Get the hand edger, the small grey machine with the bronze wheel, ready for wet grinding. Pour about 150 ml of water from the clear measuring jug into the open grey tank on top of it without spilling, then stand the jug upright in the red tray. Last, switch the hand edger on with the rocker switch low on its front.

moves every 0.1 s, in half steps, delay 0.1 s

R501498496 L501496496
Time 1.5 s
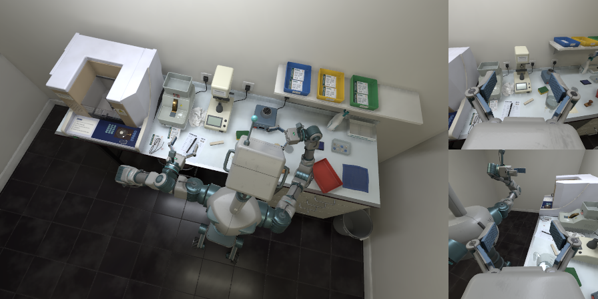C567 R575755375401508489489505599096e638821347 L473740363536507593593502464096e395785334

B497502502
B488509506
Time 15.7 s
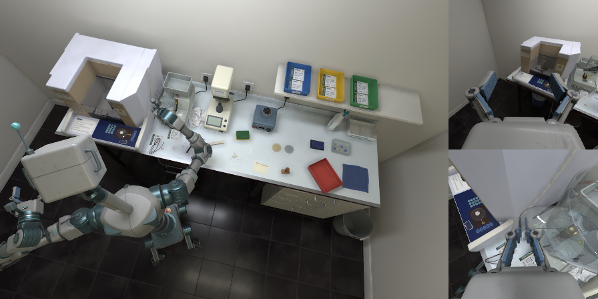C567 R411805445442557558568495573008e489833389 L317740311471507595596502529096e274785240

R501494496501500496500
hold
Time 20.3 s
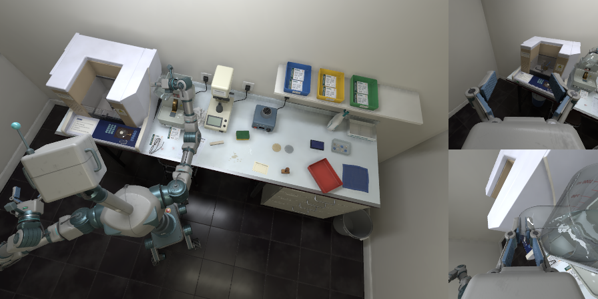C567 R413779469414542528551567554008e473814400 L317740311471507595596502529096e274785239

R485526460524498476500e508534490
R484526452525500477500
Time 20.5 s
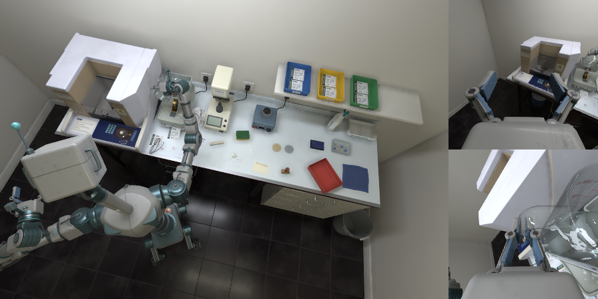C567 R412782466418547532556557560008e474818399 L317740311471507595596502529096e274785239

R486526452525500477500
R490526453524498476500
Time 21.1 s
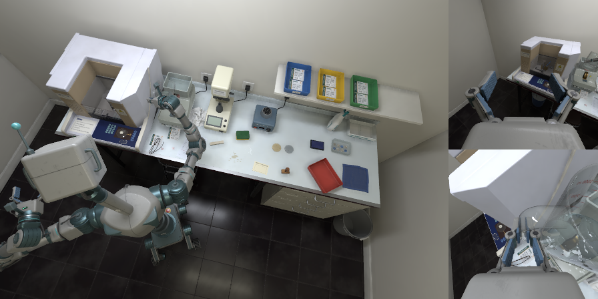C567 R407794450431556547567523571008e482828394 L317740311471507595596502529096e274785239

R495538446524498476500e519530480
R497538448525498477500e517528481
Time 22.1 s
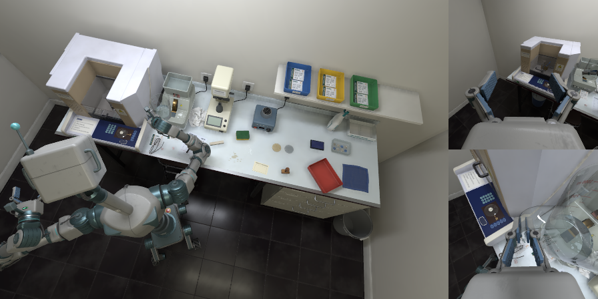C567 R404805430442557558568496573008e486834389 L317740311471507595596502529096e273785240

hold
hold
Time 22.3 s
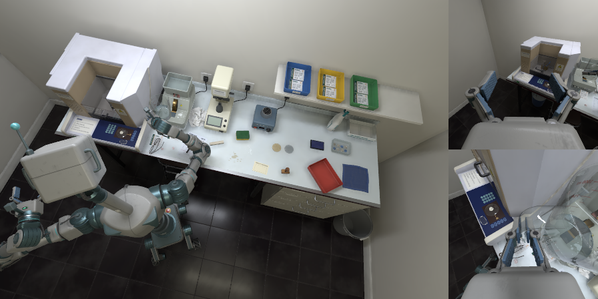C567 R404804429442557558568495573008e486834389 L317740311471507595596502529096e273785240

hold
R504496497504502497500
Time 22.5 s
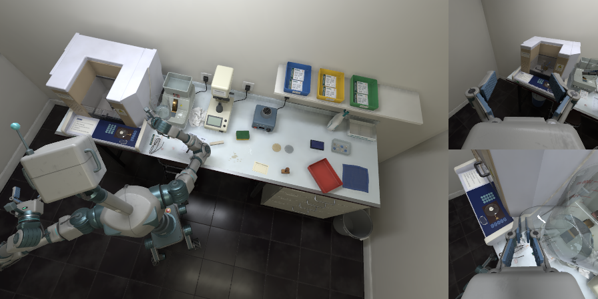C567 R404804429441557558568495574008e486834389 L317740311471507595596502529096e273785240

B499496495
B496486487
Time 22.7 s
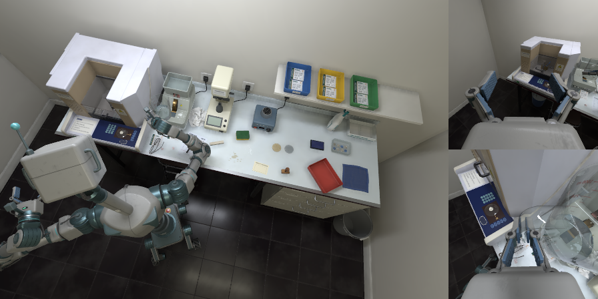C567 R405804429442557559568494573008e487834389 L317740311471507595596502529096e274785240

B493475478
B490465470
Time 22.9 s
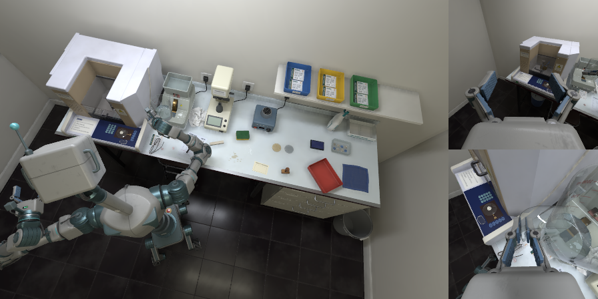C567 R409804429444557560570494571008e496834386 L319741313474507596596501526096e278784243

B488457462
B486450456
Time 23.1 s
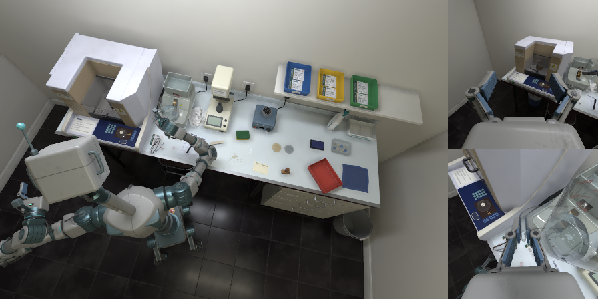C567 R426804429447557563574494567008e512835381 L329740317478507597598501522096e286783249

B483444450
B481441446
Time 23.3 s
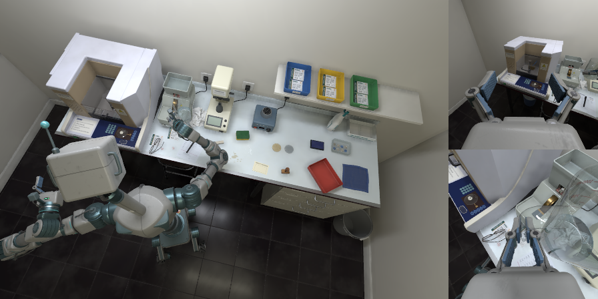C567 R449805429452557566578494562008e531835373 L345740324485507599599502515096e296783259

B480439444
B480438442
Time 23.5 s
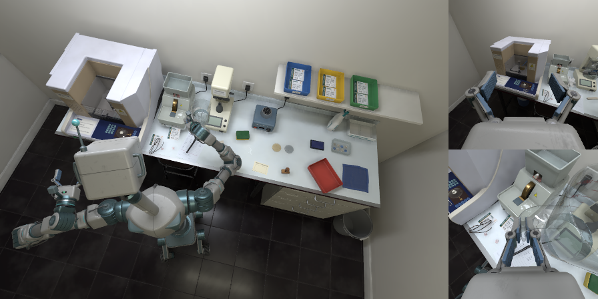C567 R476805425457557570583495555008e551835363 L363740330493507600600502506096e308784270

B480437442
B481439445
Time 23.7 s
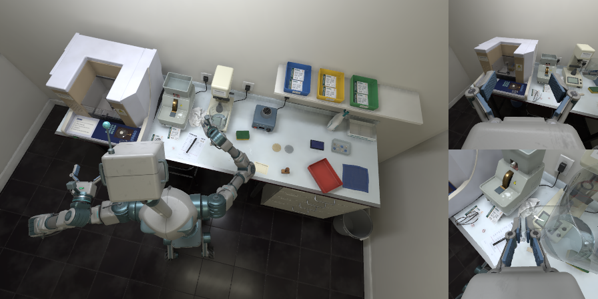C567 R502805418464557574588495547008e571834351 L381740333503507600600502497096e320785281

R497494496 B482443448
B484448452
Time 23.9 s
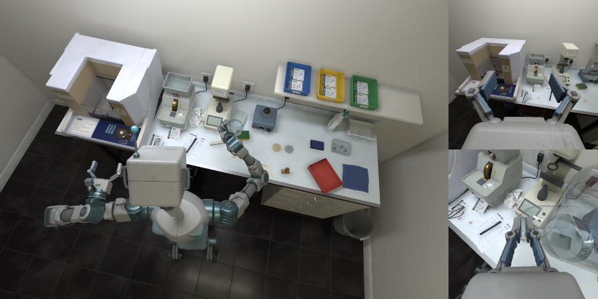C567 R526805411470557577591495540008e588834338 L399740336511507599599502489096e333785289

B487454458
B489462466
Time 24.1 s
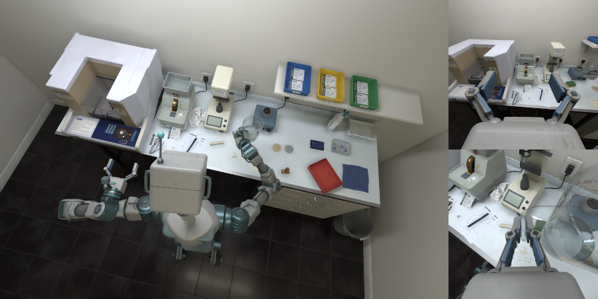C567 R546805402475557579594495533008e602834327 L414740336518507598598502482096e344785295

B492471474
B495481483
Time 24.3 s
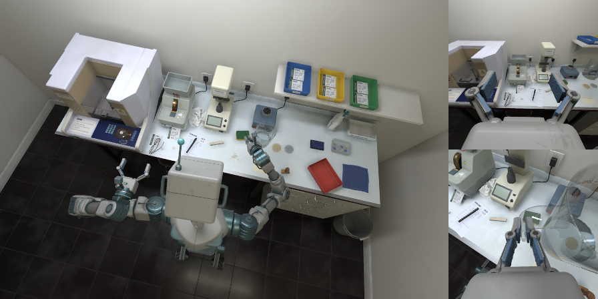C567 R560805395479557580596495529008e610834319 L425739336522507597597502477096e351786299

B498491492
hold
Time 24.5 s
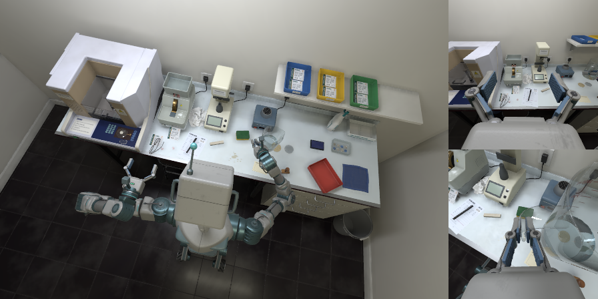C567 R565805392480557580596495527008e612834317 L429739336524507597597502476096e353786301

hold
hold
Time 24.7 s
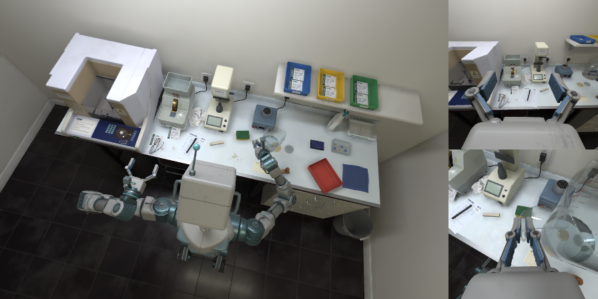C567 R564805393481557580596495527008e612834317 L428740337525507597597502475096e353786302

hold
hold
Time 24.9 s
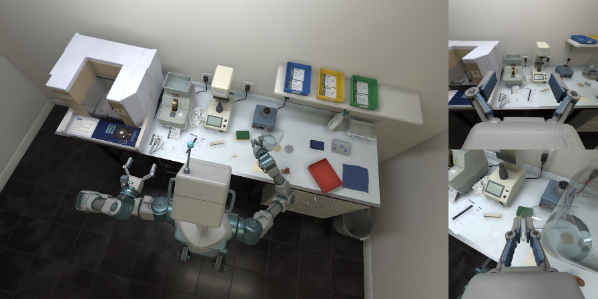C567 R563804393481557580596494527008e612834316 L426740337525507597597501475096e353785300

hold
hold
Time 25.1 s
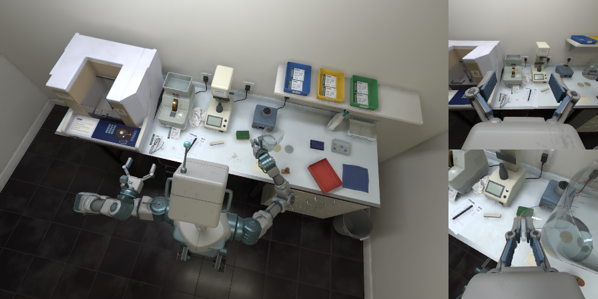C567 R563804393481557580596494527008e613834316 L427740337525507597597502475096e353785299

hold
hold
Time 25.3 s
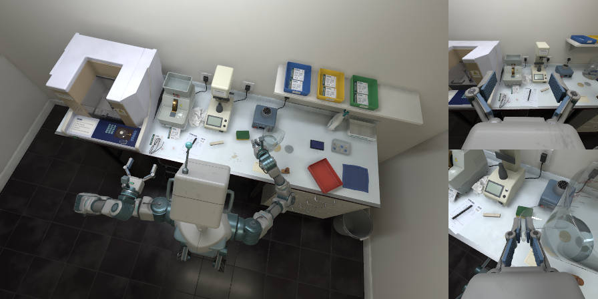C567 R564804393481557580596494527008e613834316 L428740337525507597597502475096e354785299

R515498493502504498500 B500500500
R535504490502508498500
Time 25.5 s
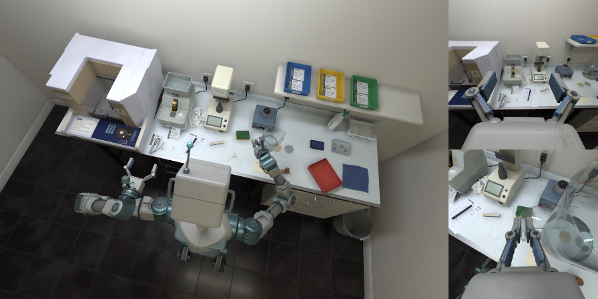C567 R565805393481557580596495526008e614834315 L428740337525507597597502475096e354785299

R558512486502514498500
R577516485499518496500
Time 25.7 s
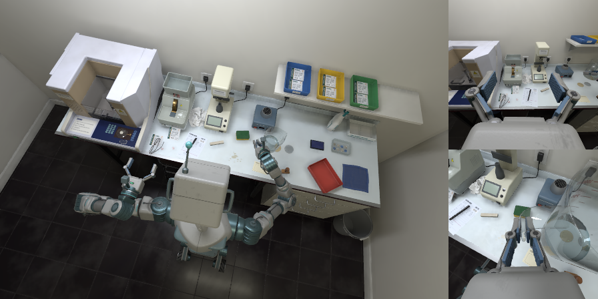C567 R569806392484556581597495523008e616836310 L428740337525507597597502475096e354785299

R590518482499520496500
R598520481502524498500
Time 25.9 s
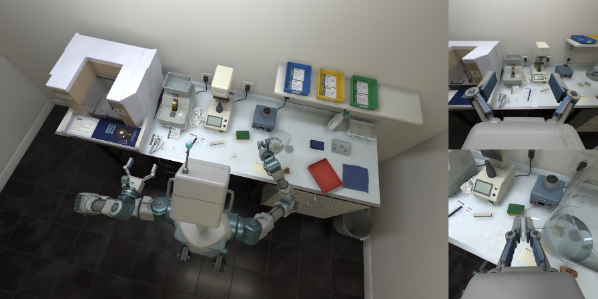C567 R578808391490557582599494516008e620836304 L428740337525507597597502475096e354785299

R600522481502526498500e522512437
R600522481499524496500
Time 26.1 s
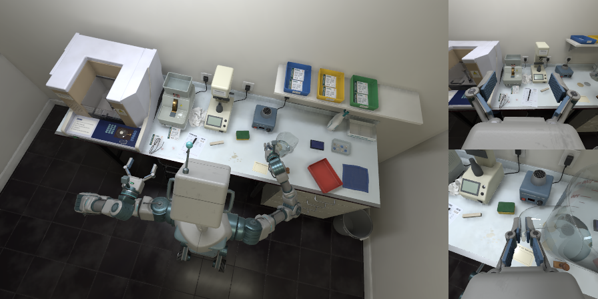C567 R589811389498556583600495507008e622838297 L428740337525507597597502475096e354785299

R600522481499524496500
R600524479499524496500
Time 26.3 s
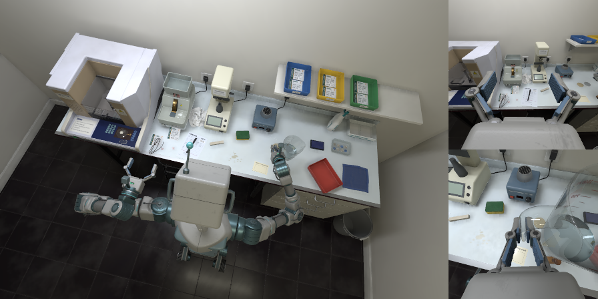C567 R600814388505557582600495498008e625838290 L428740336525507597597502475096e354785299

R598524479500524498500
R598522481500526498500
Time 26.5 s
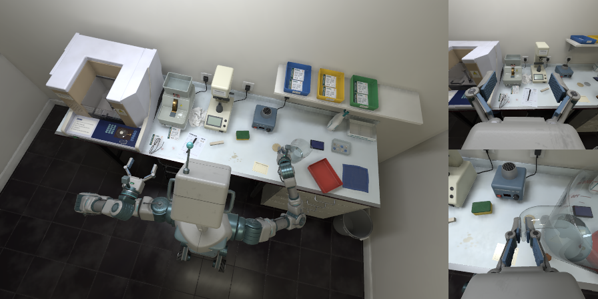C567 R612818386512557581599495489008e626838283 L428740337525507597597502475096e354785299

R598520481499526496500
R596522481499524496500e501506471
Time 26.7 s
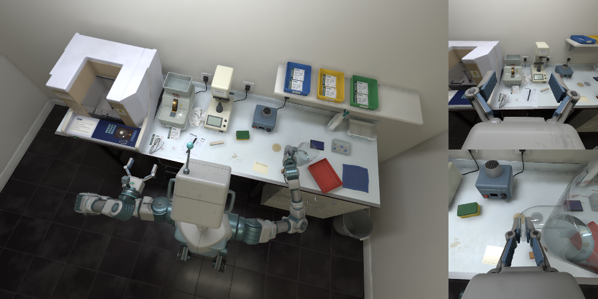C567 R623821384519557580598495480008e627838279 L428740336525507597597502475096e354785299

R596522479499524496500
R596522479499526496500
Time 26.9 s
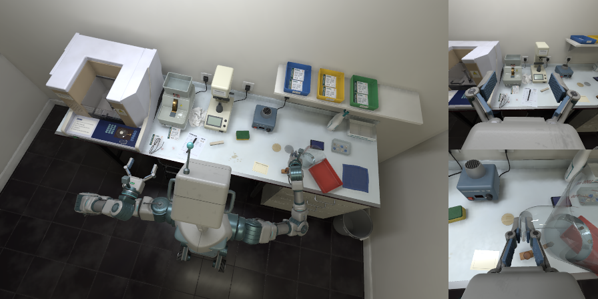C567 R633824383526557578596495472008e627839276 L428740336525507597597502475096e354785299

R598520481500526498500
R596522481500524498500
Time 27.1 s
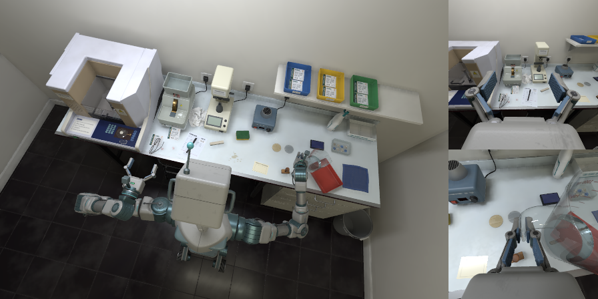C567 R644826381534557575593495462008e627839274 L428740336525507597597502475096e354785299

R596522479499524496500
R594522480497524496500
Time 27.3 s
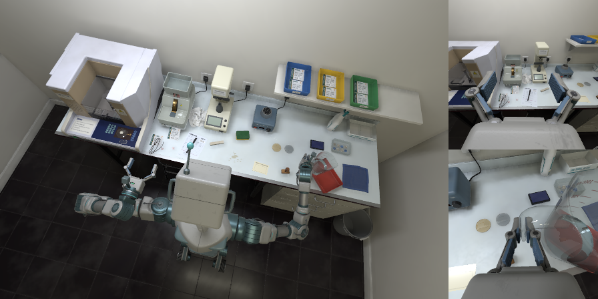C567 R655830380540556572589495455008e627840272 L428740336525507597597502475096e354785299

R586518481498524498500
R574514483500520498500
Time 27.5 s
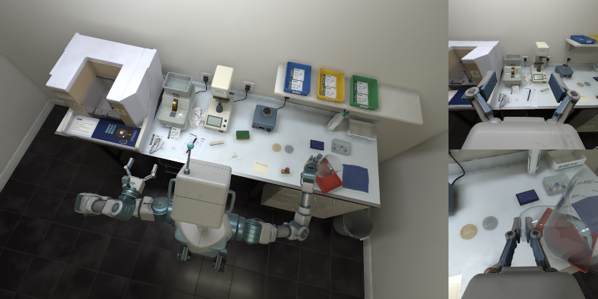C567 R666833378546557568585495447008e627839272 L429740336525507597597502475096e354785299

R555508488499516496500
R535504492497512496500
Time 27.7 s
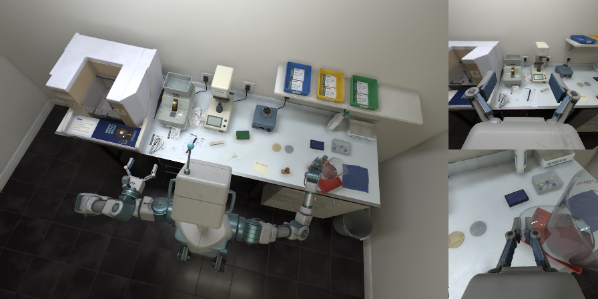C567 R674835377551557565581495442008e627839273 L429740336525507597597502475096e354785299

R513498496
hold
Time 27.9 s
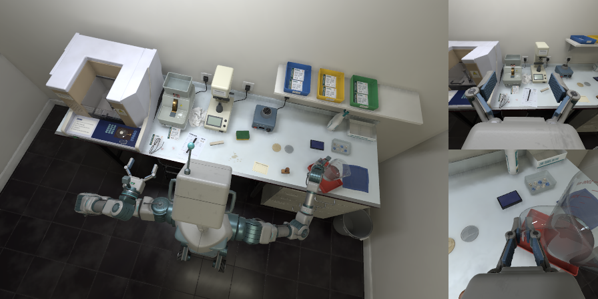C567 R678836376553557563579494439008e627839273 L429740336525507597597502475096e354785299

R495492497
hold
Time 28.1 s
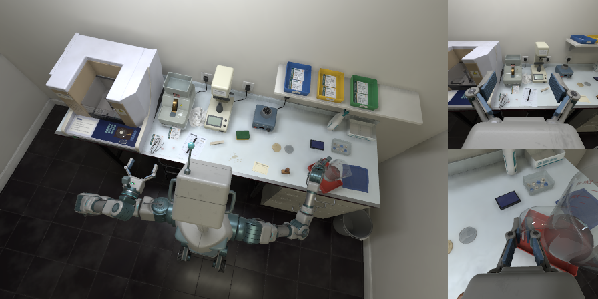C567 R678836376553557563579494439008e627839273 L429740336525507597597502475096e354785299

hold
R496494499498500498500
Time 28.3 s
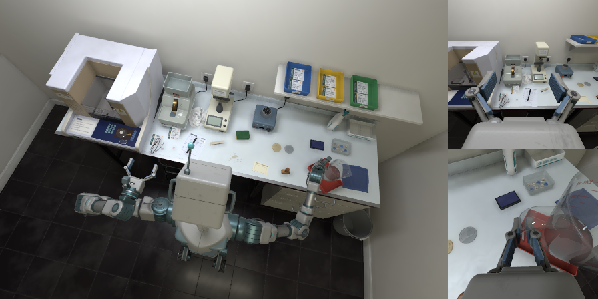C567 R678836376553557563579494439008e627839273 L429740336525507597597502475096e354785299

R499502496
R503516493
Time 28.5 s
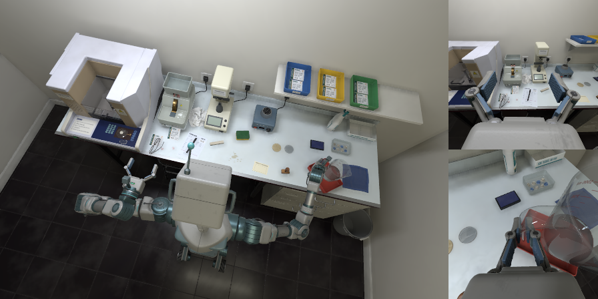C567 R678836376553557563579495439008e627839273 L429740336525507597597502475096e354785299

R507534493496500499500
R509550492
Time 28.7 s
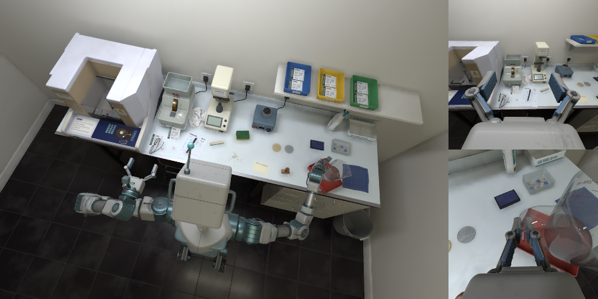C567 R679839376553557563579494439008e627840272 L429740336525507597597502475096e354785299

R507560493
R501564496
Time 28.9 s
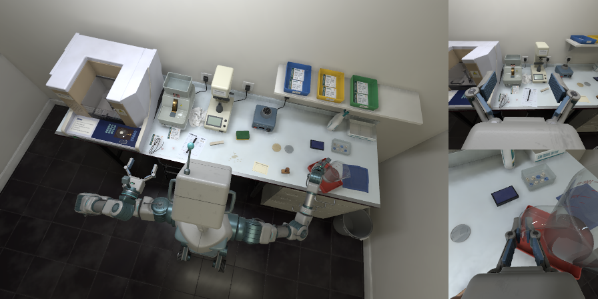C567 R680846375552558562579494439008e625843271 L429740336525507597597502475096e354785299

R497552496e481528497
R495530497
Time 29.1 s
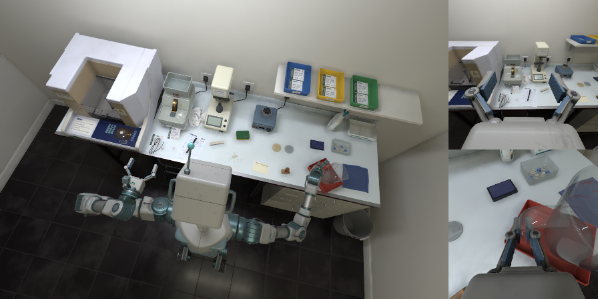C567 R681854375552558562579494439008e623846270 L429740336525507597597502475096e354785299

R497510496
R497504496500500500500
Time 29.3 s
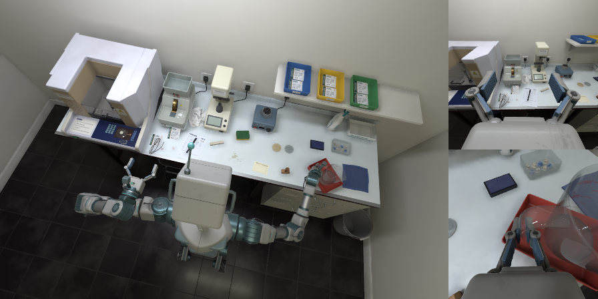C567 R681857375553558562579494439008e623847270 L429740336525507597597502475096e354785299

hold
R497496496
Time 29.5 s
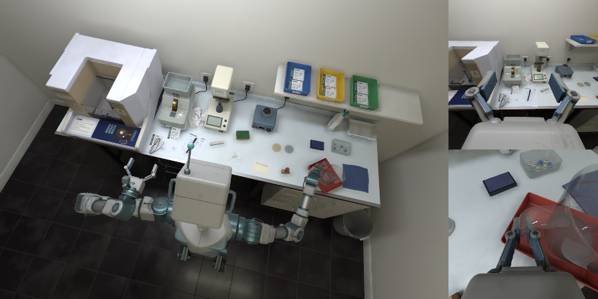C567 R680857375552558563579495439008e622847270 L428740336525507597597502475096e354785299

hold
hold
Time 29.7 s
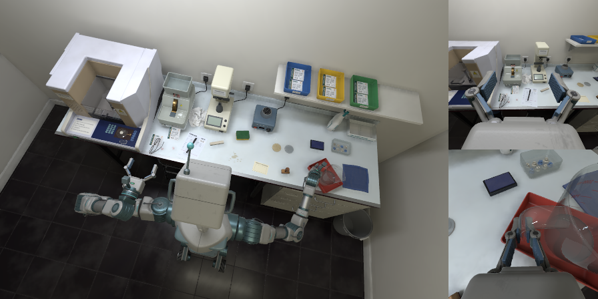C567 R680858375552558563579495439008e622847270 L428740336525507597597502475096e354785299

R498498498500500502529 L494504513498500500491
R497496496 L491510532496500501472
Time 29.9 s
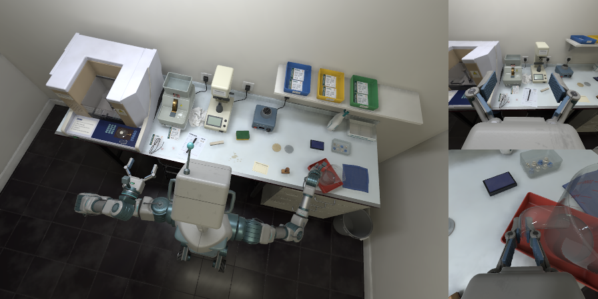C567 R680858375552558563579495439008e622847270 L428740337525507597597502475096e354785300

R488488490 L487516553492500501500
R478476479 L484522570490498502461
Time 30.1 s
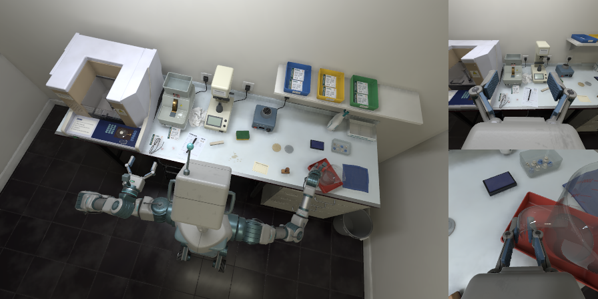C567 R680857374552558563579496439031e622847269 L427741341525509596597502475075e354788306

R470464465 L482528582488498502500
R462456456 L479532589486498502461
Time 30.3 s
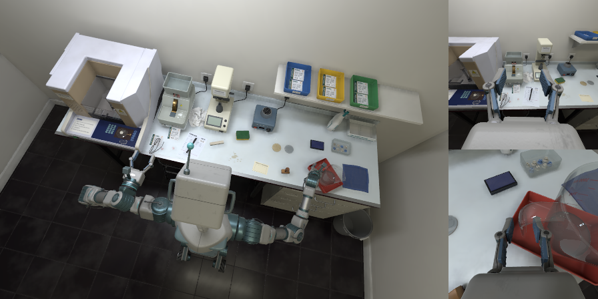C567 R678855371552558563579495439037e623847265 L426744350524514596597501475051e356792316

R460450454 L479536591486498502500
R462442458500500500526 L481542589488498502465
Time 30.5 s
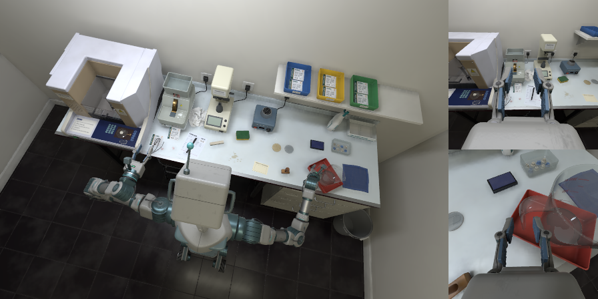C567 R674850366552558563579496439037e623846260 L423748360524519595597501475027e359798326

R468428465 L482550584489498504500e526568544
R473418470500500500540 L481558578489498504500e514568510
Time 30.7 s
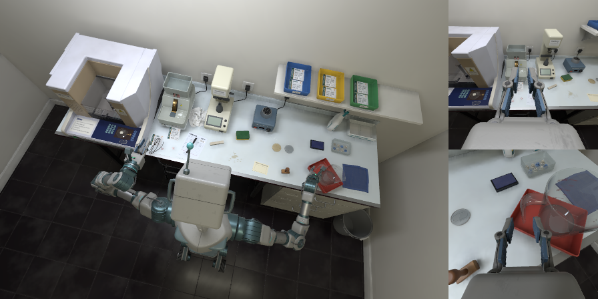C567 R670843362552558563579495439047e623844258 L422753370524524594597501475003e362806332

R479414475500500500532 L482568570490496502500e520576509
R486418480500500500523 L484576562492498501500e526588508
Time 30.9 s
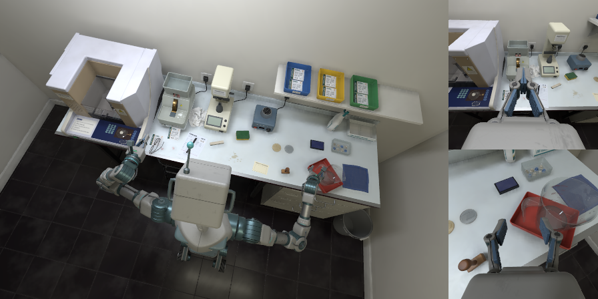C567 R667834359552558563579495439083e625841257 L420760379523528593597501476000e365814333

R492436487 L487582555492498501500
R493456493 L489586551492498501500
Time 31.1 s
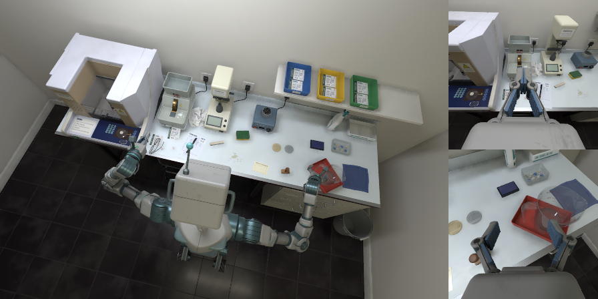C567 R666826358552558563579495439096e627838258 L418769386523531592597500476000e368824334

R497476494 L489588544494498503500
L491588540494498503500
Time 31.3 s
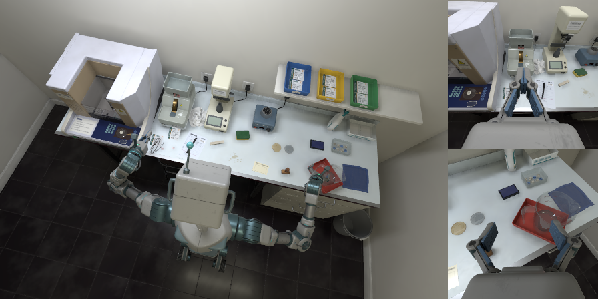C567 R666823357552558563579495439096e628836258 L417779392522534591597500476000e372835333

L491590540492498501500
L489590542492498501500
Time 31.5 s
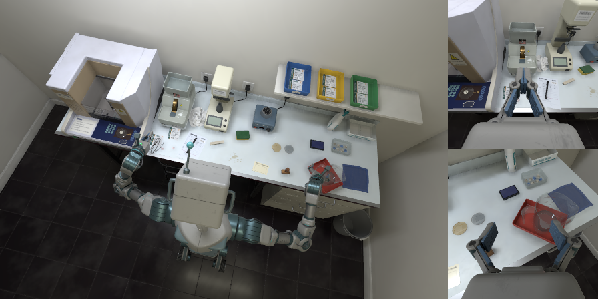C567 R666823357552558563579495439096e628836258 L416789397521536591597500477000e376844330

R498496498 L489590542494498501500
L491590542494500501500
